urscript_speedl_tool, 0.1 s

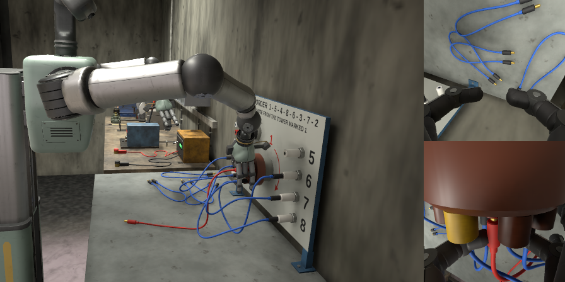R 114 394 1207, -5 88 48, 33 47 -82, 9, tips 0 -14 128, 23 77 145, 0 12 131, -23 77 145. L -178 347 1623, 29 92 -28, -25 35 90, 24, tips 0 22 129, 23 -102 129, 0 -20 130, -23 -101 131. Base. Camera 602, 1 23 97, 100 -6 0

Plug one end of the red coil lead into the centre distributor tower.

speedl(in_tool([0.000, 0.000, 0.000, 0.00, 0.00, 0.00]), a=5) # right
rq_move(255) # right
set_thumb([0.000, 0.020, -0.011]) # right
set_index([0.000, 0.000, 0.000]) # right
set_middle([0.000, -0.030, -0.030]) # right
set_ring([0.000, 0.000, 0.000]) # right
speedl(in_tool([0.000, 0.000, 0.000, 0.00, 0.00, 0.00]), a=5) # left
rq_move(206) # left
set_thumb([0.000, 0.000, 0.000]) # left
set_index([0.000, 0.000, 0.000]) # left
set_middle([0.000, 0.000, 0.000]) # left
set_ring([0.000, 0.000, 0.000]) # left
set_base([0.000, 0.000, 0.00])
